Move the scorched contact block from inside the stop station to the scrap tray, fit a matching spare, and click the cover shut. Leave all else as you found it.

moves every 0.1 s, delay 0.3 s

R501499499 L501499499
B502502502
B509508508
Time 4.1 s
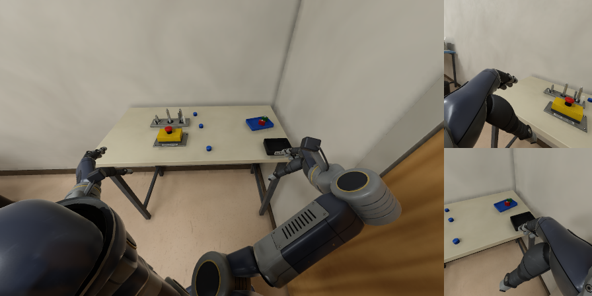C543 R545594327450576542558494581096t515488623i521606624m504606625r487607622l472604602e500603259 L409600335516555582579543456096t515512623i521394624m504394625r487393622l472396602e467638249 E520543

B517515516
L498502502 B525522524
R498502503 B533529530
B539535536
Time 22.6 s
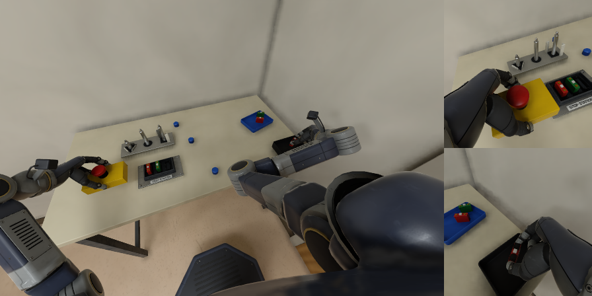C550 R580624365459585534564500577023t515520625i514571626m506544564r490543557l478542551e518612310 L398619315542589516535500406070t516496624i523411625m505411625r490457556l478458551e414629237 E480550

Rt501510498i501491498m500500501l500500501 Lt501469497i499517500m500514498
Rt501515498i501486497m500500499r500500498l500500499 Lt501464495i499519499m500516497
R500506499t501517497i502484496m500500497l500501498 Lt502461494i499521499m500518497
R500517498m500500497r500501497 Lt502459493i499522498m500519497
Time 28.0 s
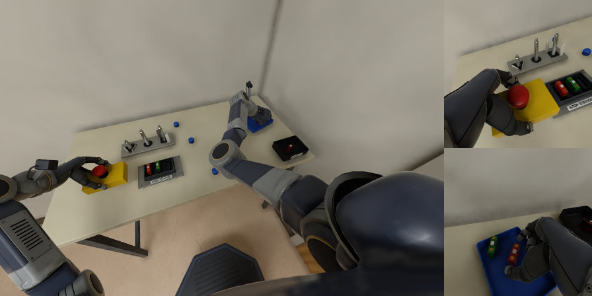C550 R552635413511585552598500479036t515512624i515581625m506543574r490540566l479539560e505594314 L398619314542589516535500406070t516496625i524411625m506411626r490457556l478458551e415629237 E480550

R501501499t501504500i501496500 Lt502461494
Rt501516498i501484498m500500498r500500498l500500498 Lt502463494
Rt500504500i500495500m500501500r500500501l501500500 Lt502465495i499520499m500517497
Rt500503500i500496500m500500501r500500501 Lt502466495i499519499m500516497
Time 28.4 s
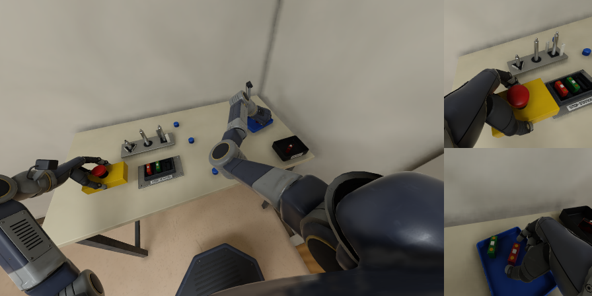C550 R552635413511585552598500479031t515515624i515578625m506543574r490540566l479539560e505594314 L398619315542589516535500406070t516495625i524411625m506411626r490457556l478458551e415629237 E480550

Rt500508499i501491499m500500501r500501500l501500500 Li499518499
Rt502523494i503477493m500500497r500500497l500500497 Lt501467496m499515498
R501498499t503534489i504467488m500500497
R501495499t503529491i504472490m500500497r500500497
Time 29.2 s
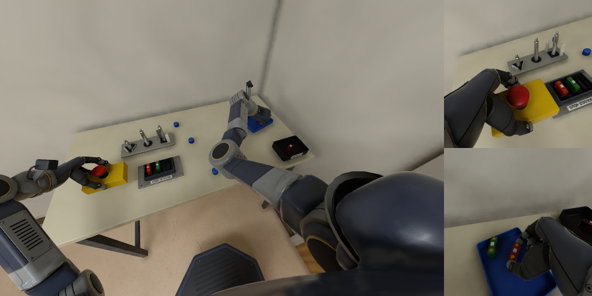C550 R552634413511585552598500479020t515522624i515570625m506543571r490540562l479539557e505594314 L398619314542589516535500406070t515496625i524411625m506411625r490457556l478458551e415629237 E480550

R501477499t500511498i501488497m500500497l500500498
R501482499t500508498i501491498m500500497r500501497l500500498
R501491499t500506499i501494499l500501498 Lt502470497i499516499
Rt500505499i501495499m500501499r499502499l500501499
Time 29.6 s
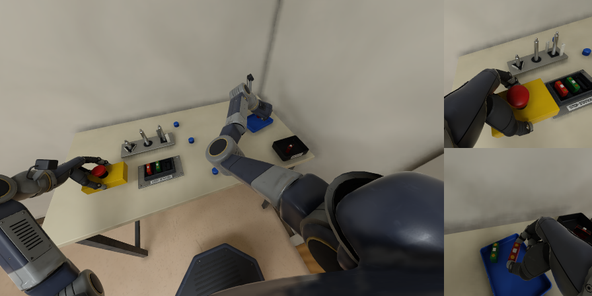C550 R552625413511585552598500479021t515521624i515571625m506544567r490540559l479540554e503590315 L398619314542589516535500406070t515496624i524411625m506411625r490457556l478458551e415629237 E480550

Rt501510499i501492499
Rt501512498i501489498m500501499r499502500 Lt501471497m500513498
R495499496500497500500t501514497i502487497r500501499l500501499 Lt501472498i499515500
R486498489501491500500t501512498i502487497r500501499
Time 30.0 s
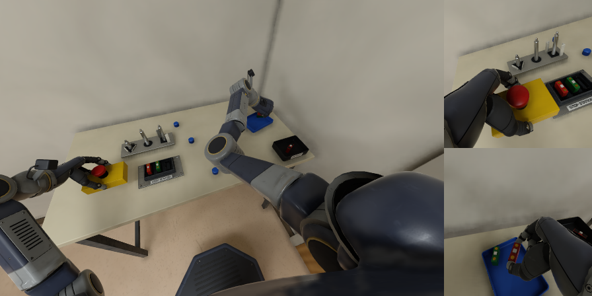C550 R552622413511585552598500479022t515520624i515571625m506544564r490541557l479541552e502588315 L398619315542589516535500406070t515496624i524411625m506411625r490457556l478458551e415629237 E480550

R477497482501487501500t501510499i502489498m500500499e475508473 Lm500512499
R471497478501484501500t501509499i501490498e472507467 Lt502470497m500513499
R469496477502482500500i501491498e474507465 Lt503464495i499518499m500516498
R470496477502482500500t501509498i501492498 Lt503461494i499520499m499518497
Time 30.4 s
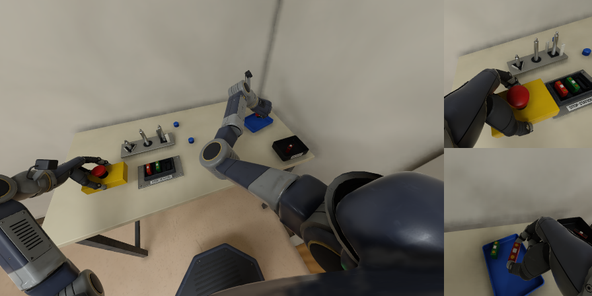C550 R547622410506584553599500488022t515521624i515571625m506545564r490543556l478542551e499590311 L398619314542589516535500406070t515496624i524411625m506411625r490457556l478458551e414629236 E480550

R471497477501482500500t501508499i501493499
R470497477501482501500t501507499m500500501 Lt503462494
R470496478502482501500t501510498i501490498 Lt503463495
R470496478502481501500e489502470 Lt503465495i499519499m500516497
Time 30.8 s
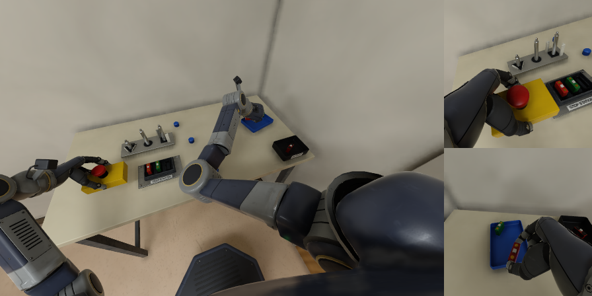C550 R533620400491583555599501516022t515521624i515571625m506545563r490543556l478542551e488593296 L398619315542589516535500406070t515496624i524411625m506411625r490457556l478458551e414629237 E480550

R470497478501481500500m500500499e491501472
R469497478501482500500t500509498i501491498e494504473 Lt502467496i499518499m500515498
R469498478501482501500e497506474
R470498478501482501500t500511498i501490498e499507476
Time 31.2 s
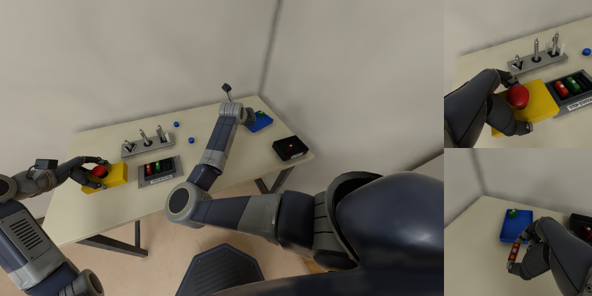C550 R518618390474581552590501543022t515521624i515571625m506545564r490543556l478542551e482595281 L398619315542589516535500406070t515496625i524411625m506411625r490457556l478458551e414629237 E480550

R470499479501482501500t501513498i501488498e501508478 Lt502468496i499517499m500514498
R470499479501481501500t501514497i501486497e503508481
R470499479500481500500e503508483
R469500479499482499500t501512498i502488497e503507485 Lt502469496
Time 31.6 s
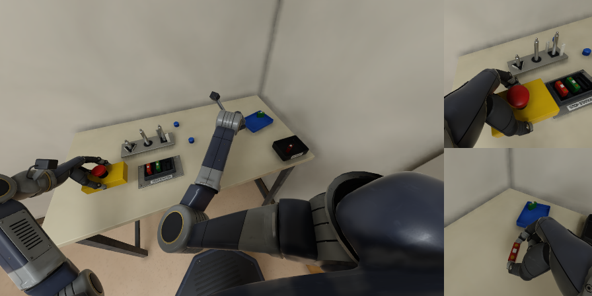C550 R503617380461580544575500566022t515521624i515571625m506545563r490543556l478542551e480598269 L398619315542589516535500406070t515496625i524411625m506411625r490457556l478458551e414628237 E480550

R469499479499482499500t501510499i502490498e503506487
R469500479499481499500t501508499i502491498e503505489
R469501479499481499500 Lt503470497i499516499
R469500480499481499500i501492498
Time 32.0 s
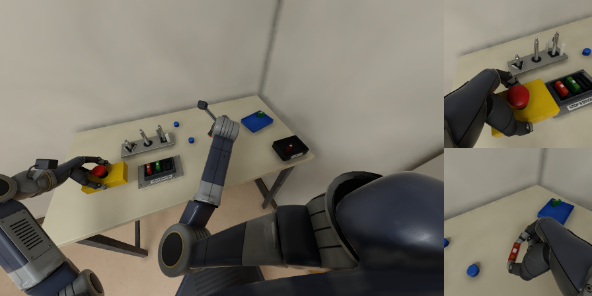C550 R489617370450581531553500585022t515521624i515571625m506545563r490543556l478542551e482602261 L398619315542589516535500406070t515496624i524411625m506411625r490457556l478458551e415629237 E480550

R469500480499482499500 Lt502471498i499515500m499512499
R468501479499482499500t501510498i501491498 Lt502472498i499514500
R468502479499481499500t501512498i501489498
R468502479499481499500t501513497i501488497e500500497 Lt502471497i498516499m500513498
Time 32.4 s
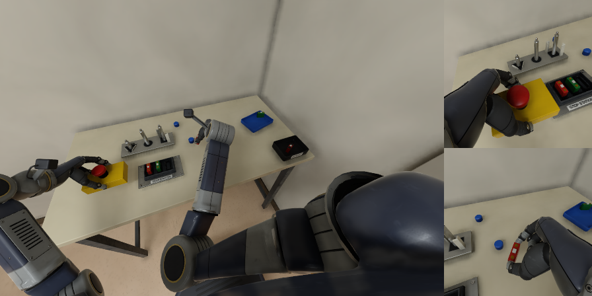C550 R474618361445582515526500596022t515520624i515571625m506545563r490543556l478542551e483604256 L398619315542589516535500406070t516496624i524411625m506411625r490457556l478458551e415629237 E480550

R469502479499482499500t501514497i501487497e499498497 Lt502466496i498518499m500516498
R469501480499482499500e499499499 Lt502463495i498520499m500517498
R469502480499482499500e499499501 Lt502464495i499519499
R470503481499482499500e499499503 Lt502465495m500516497
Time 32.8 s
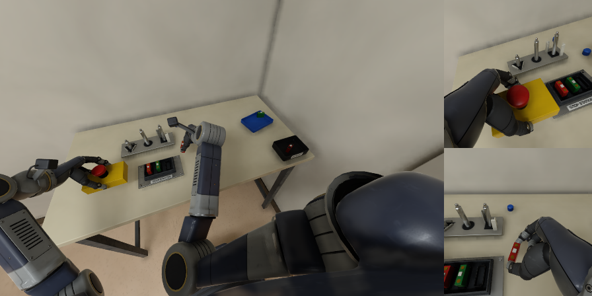C550 R459619350445584498498501600022t515521624i515571625m506545563r490543556l478542551e484605253 L398619315542589516535500406070t516496624i524411625m506411625r490457556l478458551e415629237 E480550

R476509484500485500500e501501502
R487518491500492500500 Lt502466496i499518499m499515498
R495521496
R499517498 Lt502468496i499517499
